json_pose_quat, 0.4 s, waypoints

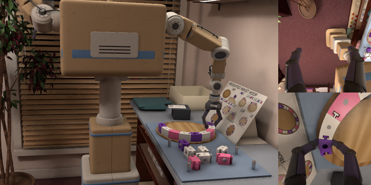R 193 -610 816, 2 1 -100, 14 99 2, 28, tips 0 -21 145, 0 23 146. L 297 279 1289, 0 0 -100, 0 -100 0, 126, tips 0 75 146, 0 -74 147. Base. Camera -1326 162 1390, 95 -21 -23, -21 -98 4
{"right": {"position": [0.193, -0.610, 0.816], "rotation": [0.010, 0.070, 0.997, 0.008], "gripper": 0.028, "thumb": [0.000, -0.021, 0.145], "index": [0.000, 0.023, 0.146]}, "left": {"position": [0.297, 0.279, 1.289], "rotation": [0.000, 1.000, 0.000, -0.001], "gripper": 0.126, "thumb": [0.000, 0.075, 0.146], "index": [0.000, -0.074, 0.147]}, "base": [0.000, 0.000, 0.000]}

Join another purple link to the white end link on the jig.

{"right": {"rotation": [0.008, 0.068, 0.998, 0.006], "gripper": 0.038, "thumb": [0.000, -0.026, 0.146], "index": [0.000, 0.028, 0.146]}, "left": {"position": [0.297, 0.280, 1.288], "rotation": [0.001, 1.000, 0.000, -0.001]}}
